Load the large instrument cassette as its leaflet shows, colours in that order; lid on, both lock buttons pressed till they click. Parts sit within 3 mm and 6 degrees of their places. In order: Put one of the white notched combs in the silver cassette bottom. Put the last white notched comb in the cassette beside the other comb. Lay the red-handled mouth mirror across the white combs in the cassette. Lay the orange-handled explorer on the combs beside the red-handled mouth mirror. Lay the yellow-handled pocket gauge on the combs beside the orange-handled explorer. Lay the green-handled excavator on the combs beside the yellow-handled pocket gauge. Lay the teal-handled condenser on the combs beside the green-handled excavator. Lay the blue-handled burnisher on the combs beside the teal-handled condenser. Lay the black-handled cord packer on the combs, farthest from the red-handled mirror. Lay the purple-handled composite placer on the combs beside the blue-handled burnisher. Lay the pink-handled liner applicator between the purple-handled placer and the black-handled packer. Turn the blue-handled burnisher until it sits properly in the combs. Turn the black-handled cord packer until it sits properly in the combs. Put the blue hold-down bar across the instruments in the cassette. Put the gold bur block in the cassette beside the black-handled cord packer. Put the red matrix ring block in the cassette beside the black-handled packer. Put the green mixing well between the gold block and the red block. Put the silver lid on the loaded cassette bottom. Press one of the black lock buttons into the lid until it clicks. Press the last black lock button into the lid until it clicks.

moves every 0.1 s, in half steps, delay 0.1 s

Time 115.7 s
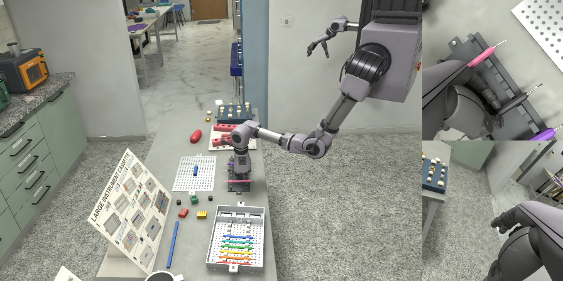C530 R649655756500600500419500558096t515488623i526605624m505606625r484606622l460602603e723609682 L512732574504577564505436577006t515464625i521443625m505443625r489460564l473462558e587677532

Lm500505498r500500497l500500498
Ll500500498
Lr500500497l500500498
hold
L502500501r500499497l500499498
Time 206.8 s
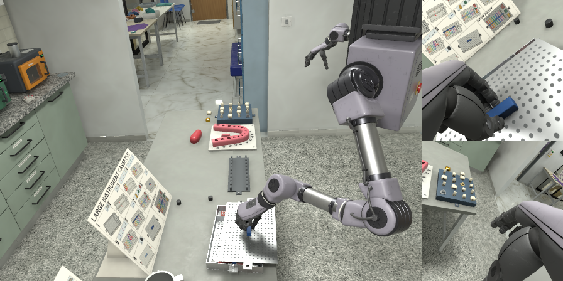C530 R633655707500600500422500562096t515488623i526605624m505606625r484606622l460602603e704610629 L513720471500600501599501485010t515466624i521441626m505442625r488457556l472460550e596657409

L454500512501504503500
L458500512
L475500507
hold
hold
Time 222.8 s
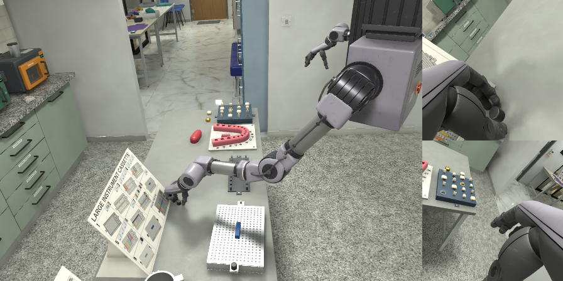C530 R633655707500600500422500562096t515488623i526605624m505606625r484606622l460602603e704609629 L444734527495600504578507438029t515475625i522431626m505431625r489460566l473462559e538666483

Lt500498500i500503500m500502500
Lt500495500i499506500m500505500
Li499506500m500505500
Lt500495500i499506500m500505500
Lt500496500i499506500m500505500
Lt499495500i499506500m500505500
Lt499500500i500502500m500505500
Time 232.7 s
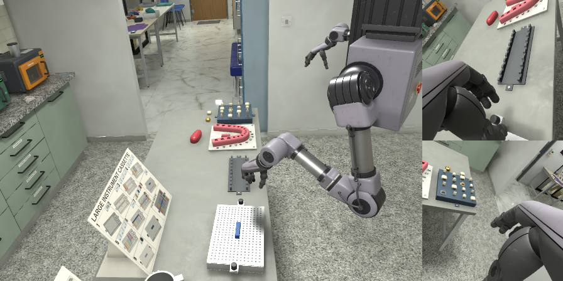C530 R633655707500600500422500562096t515488623i526605624m505606625r484606622l460602603e704610629 L525703510500600500560500420033t515477624i523429625m505429625r489460566l473462560e603679451

done
